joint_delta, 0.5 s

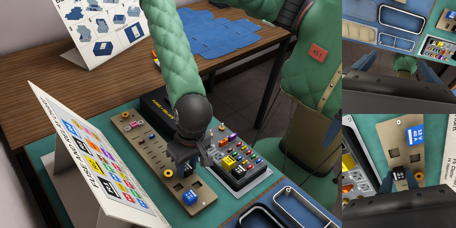R joints 114 25 -120 103 -72 67 -20, 749 -19 38, 0 -1 -100, 100 -2 0, 33. L joints 116 60 -92 120 -69 101 -118, 615 283 279, 0 0 -100, 0 -100 0, 110. Torso joints 464. Camera 1098 324 686, -47 -57 -68, -79 61 3

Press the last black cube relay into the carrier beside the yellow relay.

R498502501500500497499485
